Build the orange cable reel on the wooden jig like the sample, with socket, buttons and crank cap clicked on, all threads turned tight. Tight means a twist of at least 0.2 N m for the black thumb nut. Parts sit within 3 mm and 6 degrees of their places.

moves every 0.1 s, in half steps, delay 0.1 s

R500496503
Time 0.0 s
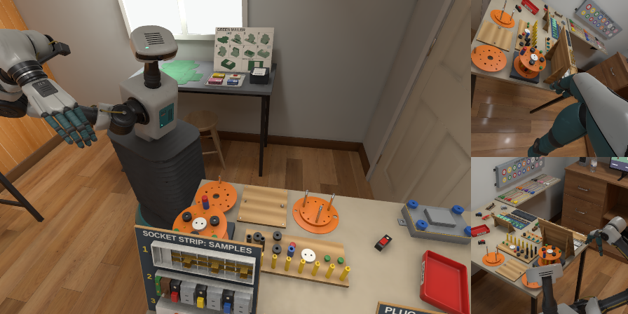C541 R395587380500600500582500442096t515488623i521606624m504606625r487607622l472604602e319584427

hold
Ri501500500r500489501l500498501
Ri502500500m501500500r500458494l502476507
Rm502500500r502437467l506446496
Rm502500500r503451448l507440468
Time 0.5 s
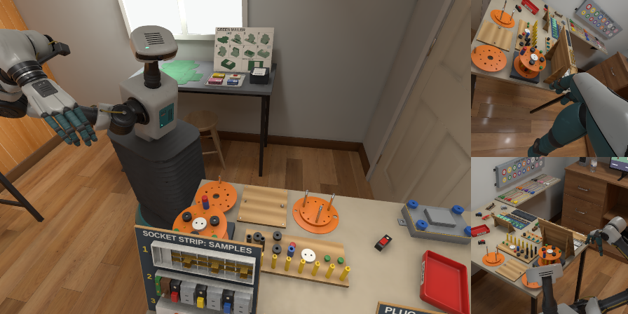C541 R395587380500600500582500442096t515488623i523605624m505606625r488560612l474575609e319584427

Ri501500500r502479458l505464455
Rl501490466
hold
Rr500500498l500502495
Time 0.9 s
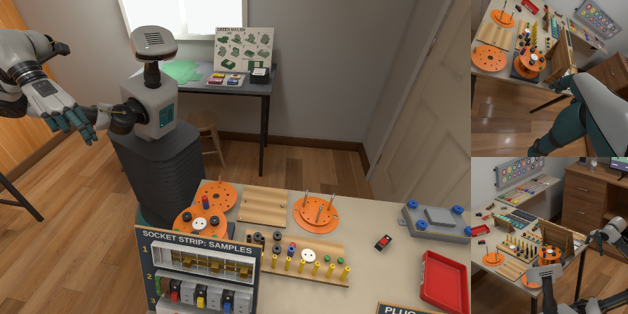C541 R395587380500600500582500442096t515488623i524605624m506606625r490539570l478538563e319584427

R501492504r500500498l500501497
R499482506r500500498l501500498e496494495
R498472507499500498500r500500498e491484492
R496462505e489474488
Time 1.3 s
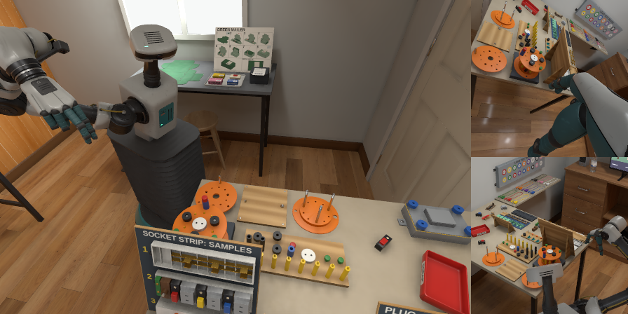C541 R395584381500600500582500442096t515488623i524605624m506606625r490539568l479539560e318581428

R498456504e491460494
R498444504r500501499e494444505
R499442506e494438509
R501450504e493448500
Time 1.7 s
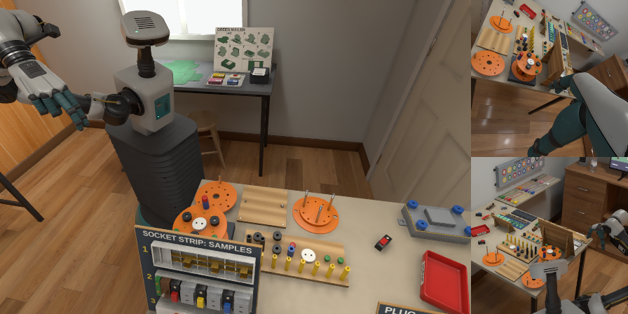C541 R394573381500600500582500442096t515488623i524605624m506606625r490540567l479539560e317568431

R501454502e491458494
R503458500e491460492
R503454500e492456496
R502454503e492454496
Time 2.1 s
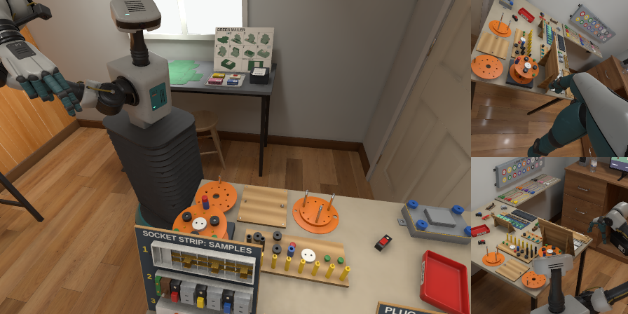C541 R394564381501600500582499442096t515488623i524605624m506606625r490540567l479539560e315556431

R502452503e492454496
R502454503e492454496
R504454502e493454498
R504454502e496454498
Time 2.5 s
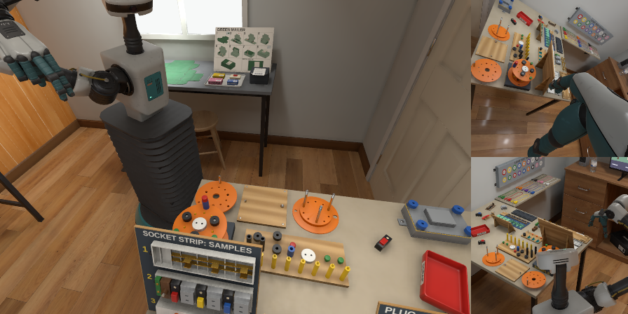C541 R394555381500600500582499442096t515488623i524605624m506606625r490540567l479539560e314544433

R503456500e494458495
R503454500e495456496
R504456502e496456498
R504458502e496458498
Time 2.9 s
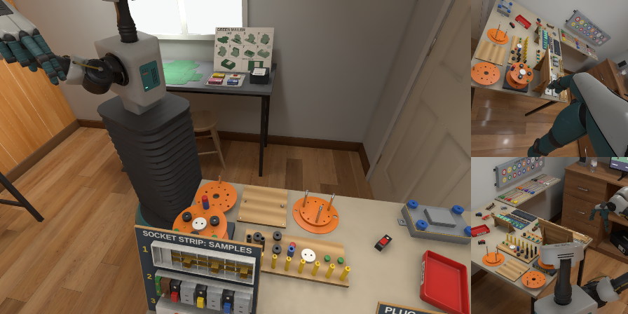C541 R394546381500600500582500442096t515488623i524605624m506606625r490540567l479539560e314533434

R506460501e496460495
R504460499e496460495
R503460500e496462495
R504462502e496462495
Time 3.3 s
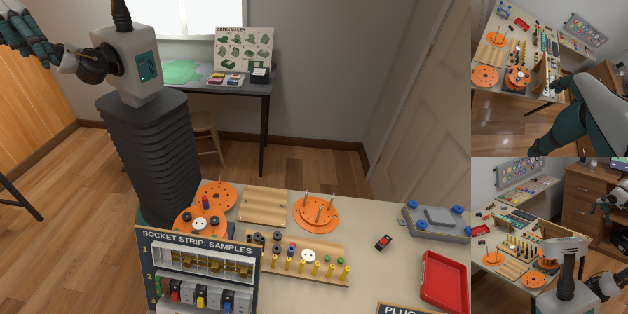C541 R395538381500600500582500442096t515488623i524605624m506606625r490540567l479539560e314523435

R506460501e496462495
R506464501e494466489
R506474501e490480480
R506488501501500502500e493494480
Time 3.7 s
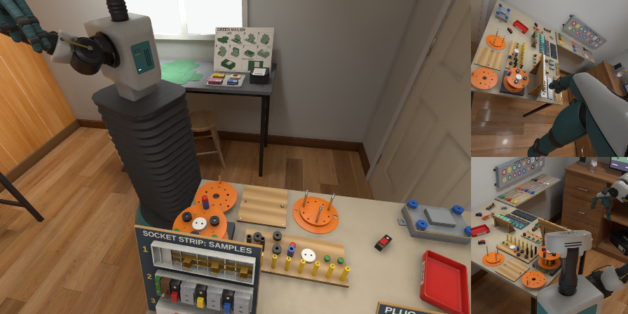C541 R395531381500600500582500442096t515488623i524605624m506606625r490540567l479539560e313515434

R504494499
hold
hold
hold
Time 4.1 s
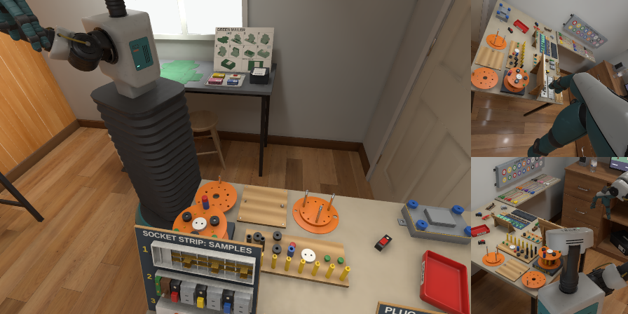C541 R395531381500600500582500442096t515488623i524605624m506606625r490540567l479539560e313514433

hold
B500501499
B502504497
B505508494
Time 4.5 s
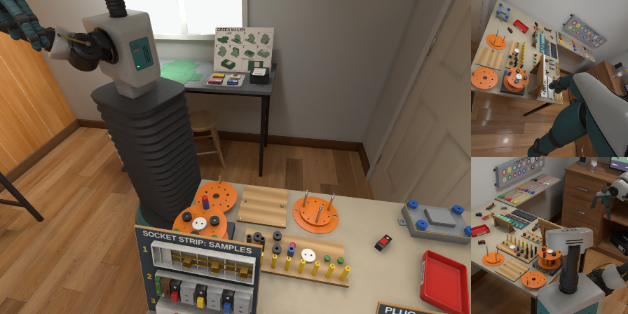C541 R395531381500600500581500442096t515488623i524605624m506606625r490540567l479539560e313514434

B508512491
B511517488
B514521485
B517525481
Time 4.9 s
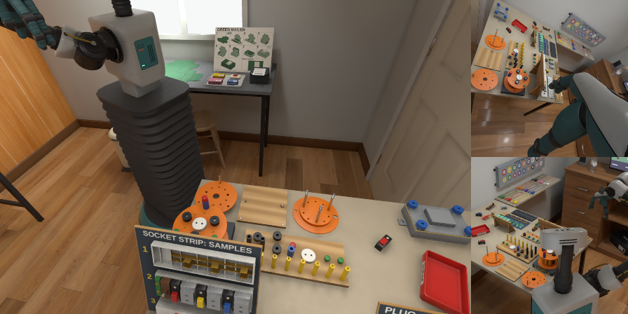C541 R398531384500600500579500439096t515488623i524605624m506606625r490540567l479539560e319513440

B519529478
B521533475
B524536472
B527540469
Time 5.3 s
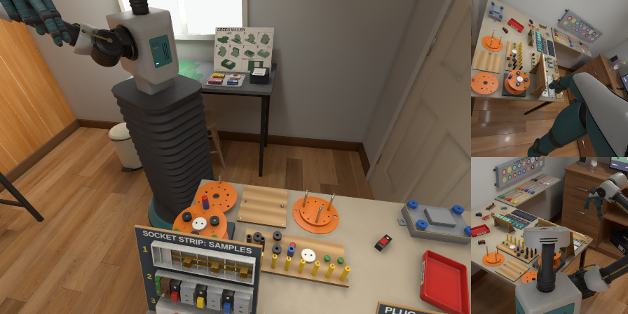C541 R404531390500600500575500433096t515488623i524605624m506606625r490540567l479539560e329513452

B529543467
B531546465
B533549463
B535551461
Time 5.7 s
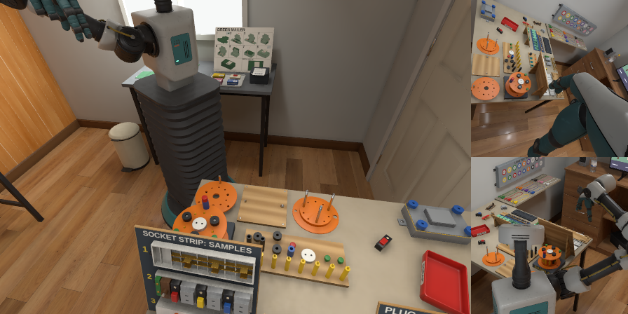C541 R415531397500600500567500426096t515488623i524605624m506606625r490540567l479539560e346513466

B537554459
B538556457
B539557456
B540558455
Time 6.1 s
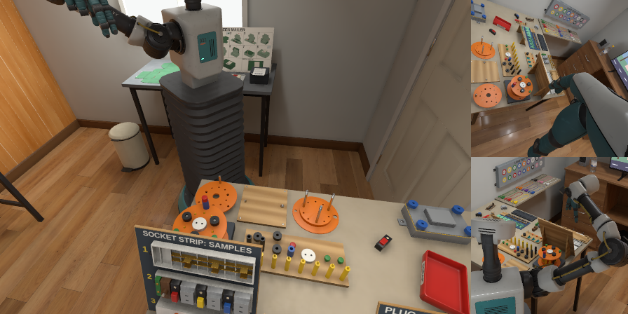C541 R428531404500600500557500418096t515488623i524605624m506606625r490540567l479539560e369514482

B541560454
B542561453
B542561453
B543562452
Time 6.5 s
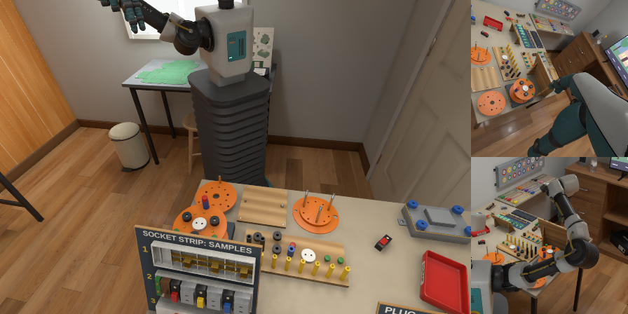C541 R443531411500600500545500411096t515488623i524605624m506606625r490540567l479539560e395514495

B543562452
B542561453
B542561453
B541559454
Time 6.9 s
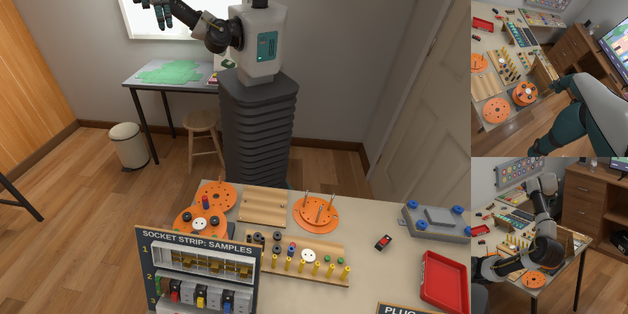C541 R460531414500600500532500405096t515488623i524605624m506606625r490540567l479539560e424514505

B539558456
R500498497 B538557457
B538556457
B537553458
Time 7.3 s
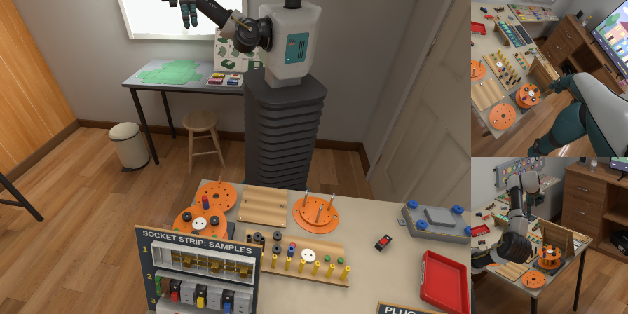C541 R475531416500600500519500402096t515488623i524605624m506606625r490540567l479539560e452514510

B535551461
B533549463
B531546465
B529543467
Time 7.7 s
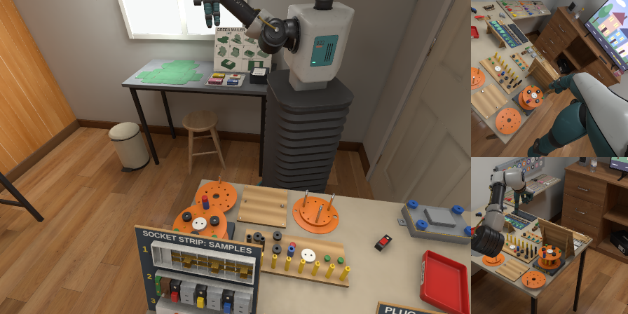C541 R488531415500600500507500400096t515488623i524605624m506606625r490540567l479539560e476514512

B526538470
B524536473
B521532476
B519529478
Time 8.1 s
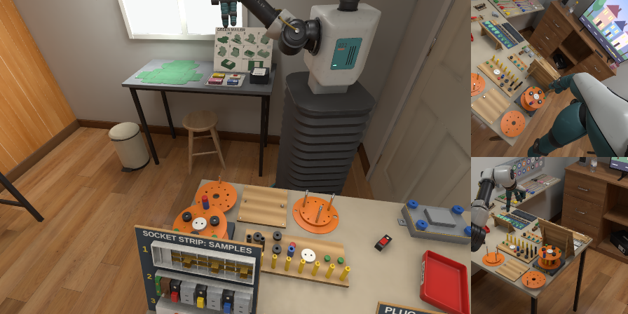C541 R498531414500600500499500400096t515488623i524605624m506606625r490540567l479539560e494515511

B516524481
B513520484
B510516488
B507512491
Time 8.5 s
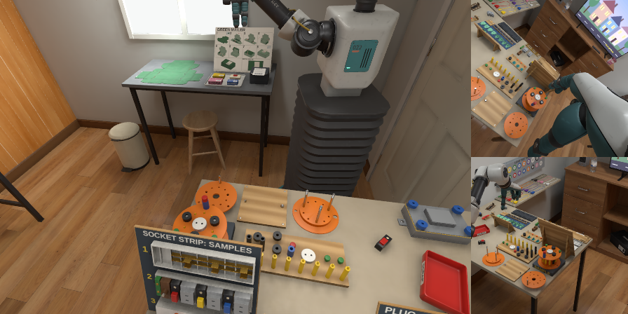C541 R504531413500600500494500400096t515488623i524605624m506606625r490540567l479539560e504514510

B505508495
hold
hold
hold
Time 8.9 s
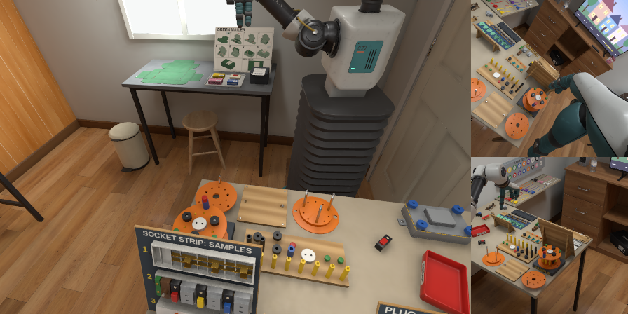C541 R505531412500600500493500400096t515488623i524605624m506606625r490540567l479539560e507514510

hold
hold
hold
hold
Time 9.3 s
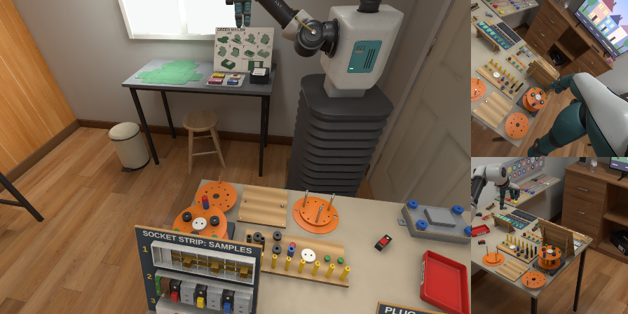C541 R505531413500600500493500400096t515488623i524605624m506606625r490540567l479539560e507514510

hold
hold
R508516491501498494500
R519538483503496488500
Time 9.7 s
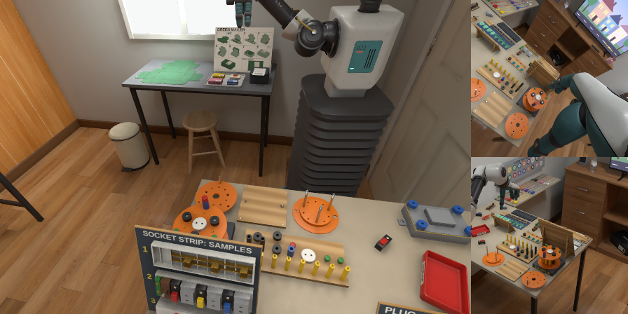C541 R506532412502600500494501400096t515488623i524605624m506606625r490540567l479539560e505515510

R527562472505492481500
R532576463507490477500
R536584458510488477500
R540584457513488478500
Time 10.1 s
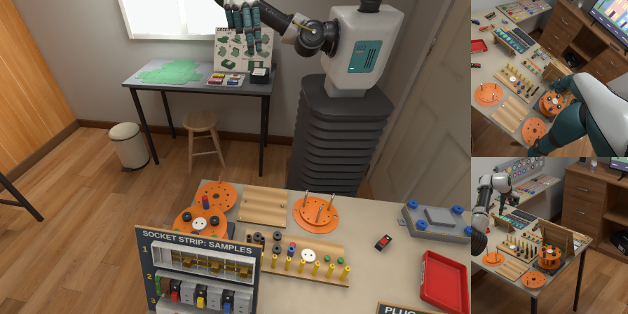C541 R512548406517598507501507400096t515488623i524605624m506606625r490540567l479539560e492532499

R541582459513488478500e447616417
R541582459513488478500e461594429
R539580458511488479500e479566446
R537578462511488482500e485584444
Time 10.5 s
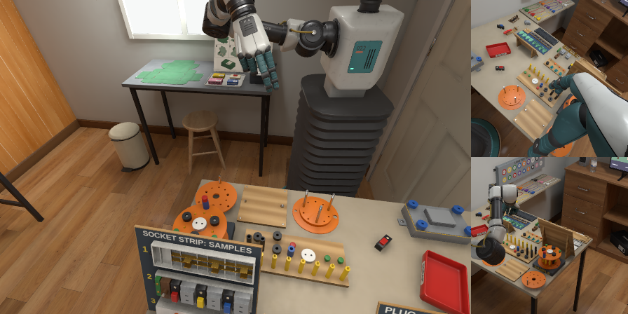C541 R521566398532593519512516402096t515488623i524605624m506606625r490540567l479539560e484549485

R538578464510488480500e487616430
R538582461510488477500e498624428
R535584461509490478500e512614436
R537586462507490480500e523608445
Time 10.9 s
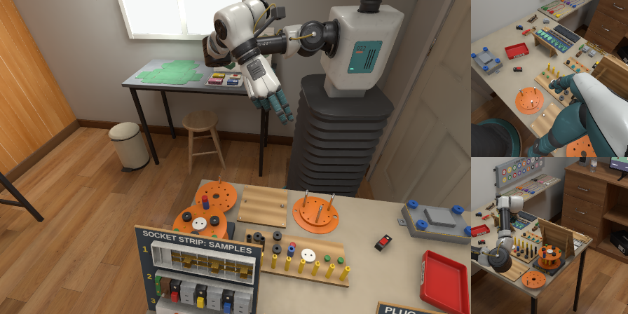C541 R528584391544585529523520405096t515488623i524605624m506606625r490540567l479539560e484575470

R538586464507490480500
R539586465504492479500
R537588467503492480500
R536586468498494481500
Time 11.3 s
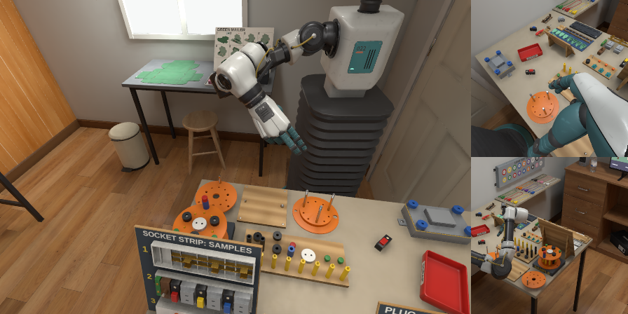C541 R536603384555576536533520408096t515488623i524605624m506606625r490540567l479539560e493598461

R537586467497494482500
R539586468495496484500
R539586468494498485500
R539584468492498486500
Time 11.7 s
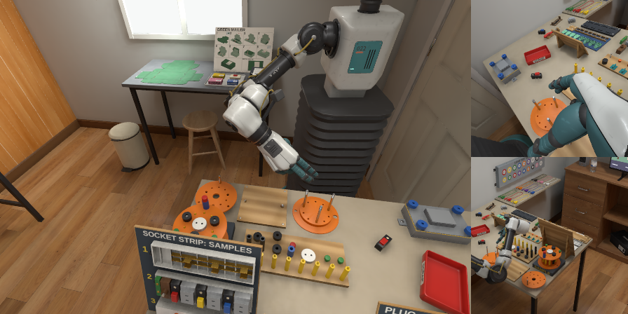C541 R545622377563569536538513408096t515488623i524605624m506606625r490540567l479539560e505615457

R537576472490498490500
R533568475488500494500
R530562477489500496500
R529558478489500496500
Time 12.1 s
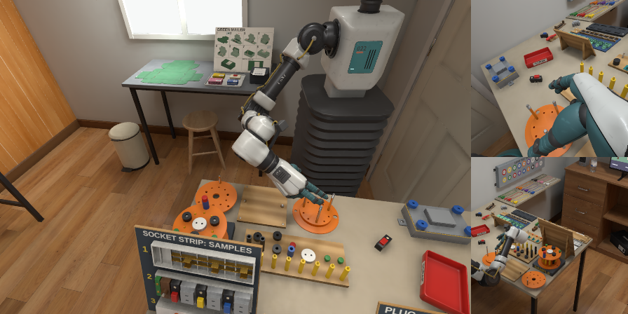C541 R552638371567567532540503408096t515488623i524605624m506606625r490540567l479539560e517626454

R519538485
R509514496
R503498500
hold
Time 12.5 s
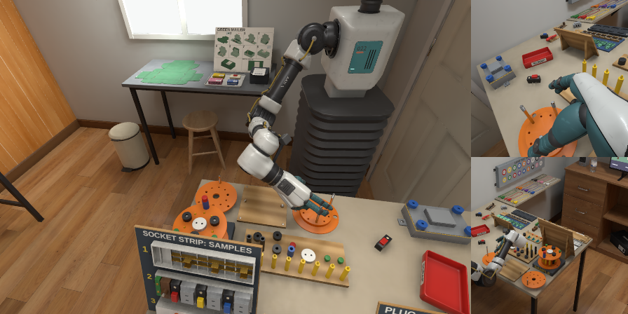C541 R554643368568567530540500408096t515488623i524605624m506606625r490540567l479539560e522629454

hold
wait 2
R504492502
hold
hold
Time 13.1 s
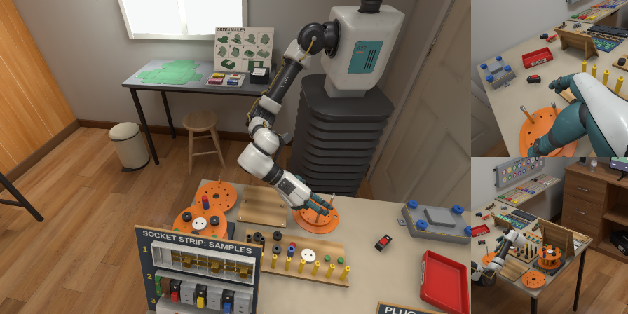C541 R554643368568567530539500408096t515488623i524605624m506606625r490540567l479539560e521629454

hold
R501518504t500505501i500492501m500495500
R501538504497500500500
R502548503t500505501i500493500m500495500
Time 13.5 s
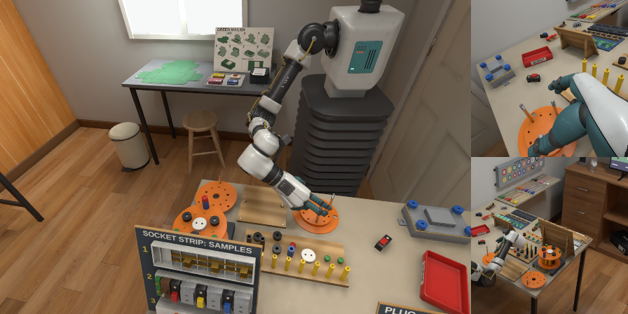C541 R554647369568567529540500408094t515492624i524598625m506602625r490540567l479539560e522630455

R502548503t500506500i500495500m500495500
R502542503t500506500i500495500m500495500
R502530503t500505500i500494500m500495500
R501516502t500506500i500495500m500495500
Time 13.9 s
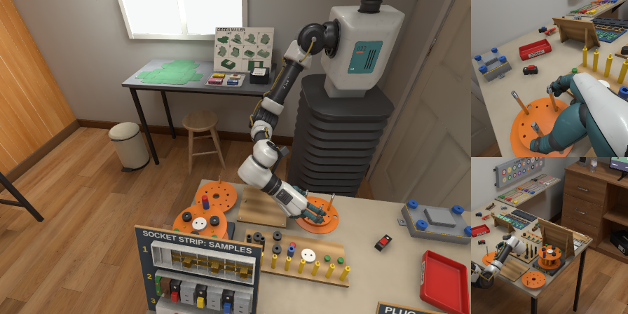C541 R554656369568567529540499408080t515499624i524592625m506596625r490540567l479539560e525632455

R501504502t500506500i500495500m500495500
Rt500506500i500499500m500495500
Rt500506500m500495500
Rt500501500m500495500
